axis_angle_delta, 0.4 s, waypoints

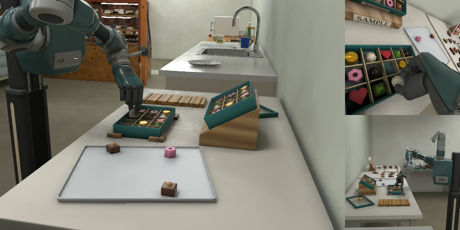R 423 -39 54, 0 0 -100, 86 -50 0, 10, tips 16 29 124, 15 63 126, 7 44 68, -10 41 61, -22 40 55. Base. Camera 992 -927 352, -42 86 -29, 90 44 3

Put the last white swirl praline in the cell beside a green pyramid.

position: 0.0 -0.1 -0.4; rotation: 0.61 0.66 0.44 0.1; gripper: 0.0; thumb: 0.0 0.4 -0.1; index: 0.0 -0.4 -0.1; middle: 0.0 0.0 0.0; ring: 0.0 0.0 0.0; little: 0.0 0.0 0.0
base: 0.0 0.0 0.0
